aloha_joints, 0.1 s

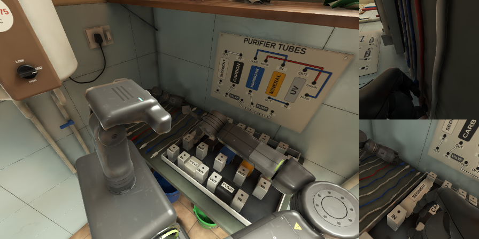R joints 115 19 -87 113 -99 61 -99, 378 117 1056, -17 31 -94, 88 48 0, 30, tips 15 25 124, 24 69 126, 6 69 125, -10 41 66, -21 39 60. L joints 71 80 -76 78 145 -33 -136, 583 510 911, 81 20 -55, -24 97 0, 2, tips 15 -34 124, 16 -59 126, 6 -44 73, -10 -40 65, -21 -39 58. Torso joints 237. Base. Camera 28 -249 1569, 43 63 -65, 82 -57 0
[1.239, 1.390, -1.319, 1.359, 2.535, -0.568, -2.367, 0.03, 0.015, -0.034, 0.124, 0.016, -0.059, 0.126, 0.006, -0.044, 0.073, -0.010, -0.040, 0.065, -0.021, -0.039, 0.058, 2.007, 0.328, -1.516, 1.979, -1.734, 1.070, -1.725, 0.31, 0.015, 0.025, 0.124, 0.024, 0.069, 0.126, 0.006, 0.069, 0.125, -0.010, 0.041, 0.066, -0.021, 0.039, 0.060, 0.237, 0.000, 0.000, 0.000]

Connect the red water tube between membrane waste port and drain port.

[1.241, 1.392, -1.320, 1.360, 2.530, -0.569, -2.361, 0.00, 0.017, -0.050, 0.118, 0.018, -0.042, 0.119, 0.006, -0.044, 0.070, -0.010, -0.040, 0.062, -0.021, -0.039, 0.056, 2.007, 0.327, -1.516, 1.978, -1.734, 1.070, -1.725, 0.31, 0.015, 0.024, 0.124, 0.024, 0.068, 0.125, 0.006, 0.069, 0.125, -0.010, 0.041, 0.066, -0.021, 0.039, 0.060, 0.237, 0.000, 0.000, 0.000]
